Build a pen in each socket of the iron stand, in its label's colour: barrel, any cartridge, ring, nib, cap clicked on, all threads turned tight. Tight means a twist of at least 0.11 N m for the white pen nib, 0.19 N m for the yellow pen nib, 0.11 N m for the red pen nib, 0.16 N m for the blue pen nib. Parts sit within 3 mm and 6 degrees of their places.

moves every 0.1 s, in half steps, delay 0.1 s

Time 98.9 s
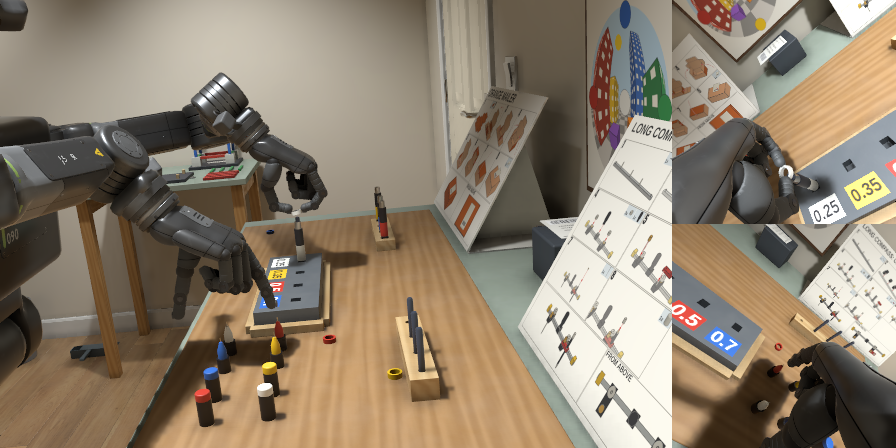C514 R457571451501600500600499500072t515488623i516606623m506544574r490540566l479539560e409519375 L478561523500600500400500500004t517467606i518440607m506456569r490459561l479460555e432526599

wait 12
L499498502505500509500
L499498502511500519500
L499498502515500523500
L499498502515500523500
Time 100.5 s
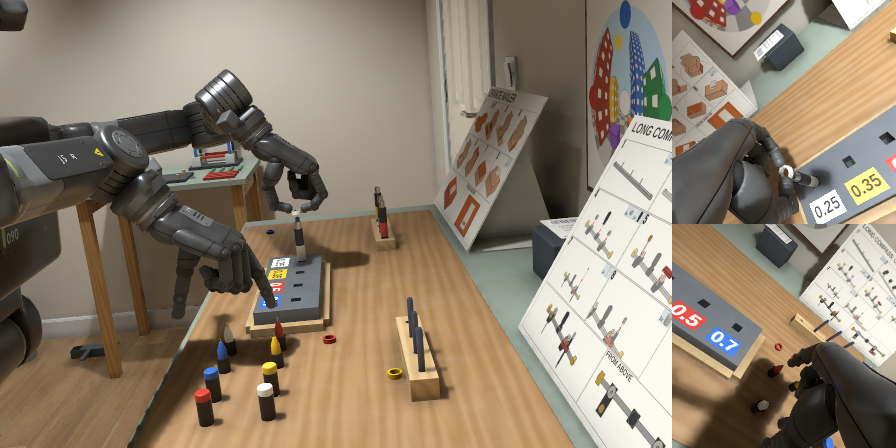C514 R457571451501600500600499500072t515488623i516606623m506544574r490540566l479539560e409519375 L478561523494600504400494500004t517467606i518440607m506456569r490459561l479460555e433525597

L499496502509500515500
hold
hold
hold
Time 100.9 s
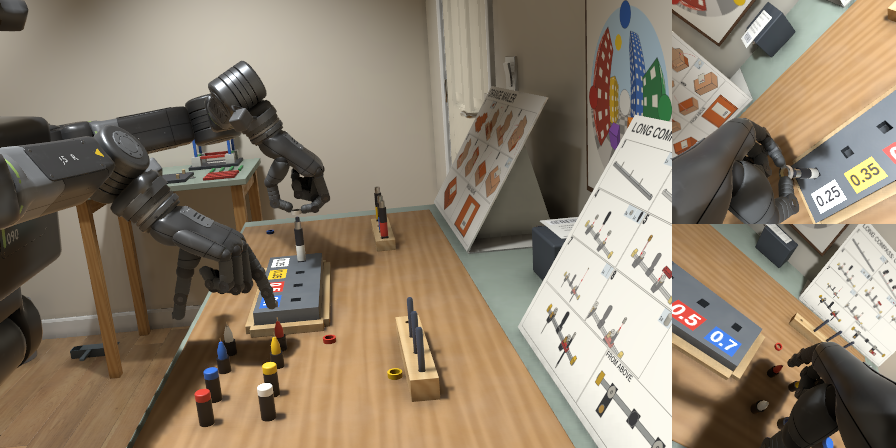C514 R457572451501600500600499500072t515488623i516606623m506544574r490540566l479539560e409519375 L477561523483598510401483499004t517467606i518440607m506456569r490459561l479460555e435524592

hold
hold
L499500502
hold
hold
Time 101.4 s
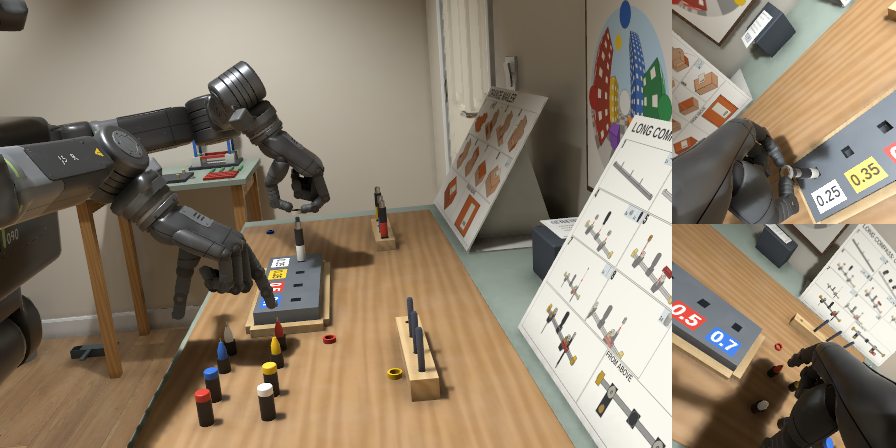C514 R457571451501600500600499500072t515488623i516606623m506544574r490540566l479539560e409519375 L477561524483598510401483499004t517467606i518440607m506456569r490459561l479460555e435524593

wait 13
L497500503
L499502502
L499506502
L497508500
L497510500
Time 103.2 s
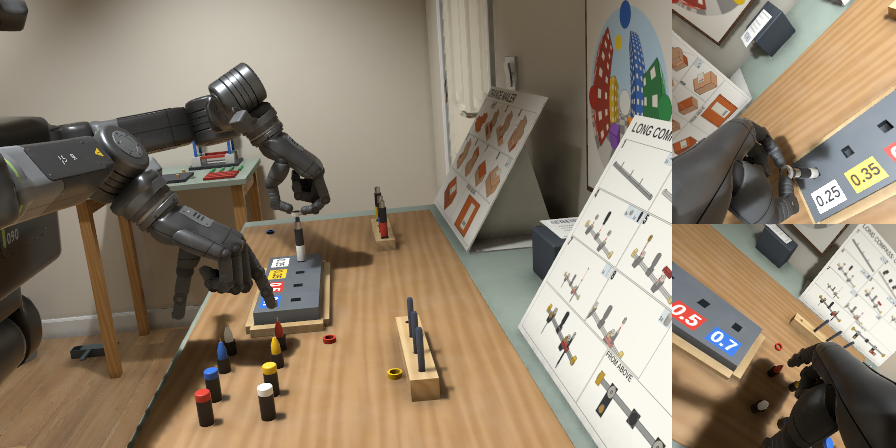C514 R457571451501600500600499500072t515488623i516606623m506544574r490540566l479539560e409519375 L477562524483598510401483499004t517467606i518440607m506456569r490459561l479460555e435524593

L499510502
L499510502
L497510503
L496510502
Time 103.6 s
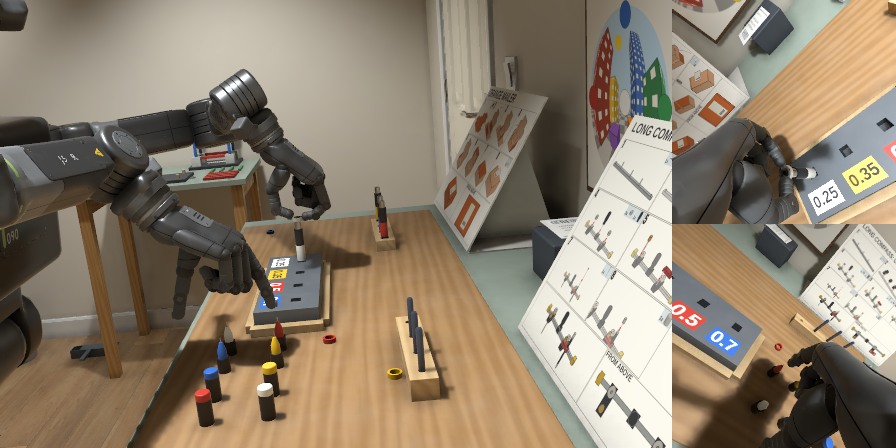C514 R457571451501600500600499500072t515488623i516606623m506544574r490540566l479539560e409519375 L477564524483598510401483499004t517467606i518440607m506456569r490459561l479460555e435526593

L497510500
L497510500
L499506502
L499502502
